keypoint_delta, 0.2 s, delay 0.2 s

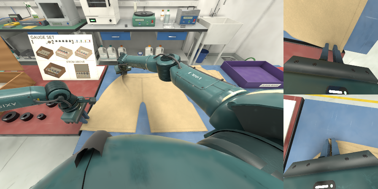R -154 455 625, -23 82 52, 90 -1 43, 8. L -286 446 222, 0 100 1, 0 1 -100, 15. Base. Head -22 49. Camera 473, 0 75 66, 100 0 0

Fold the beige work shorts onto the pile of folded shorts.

R501502501504500501496500497 L500500498500501470500501531 B500500500
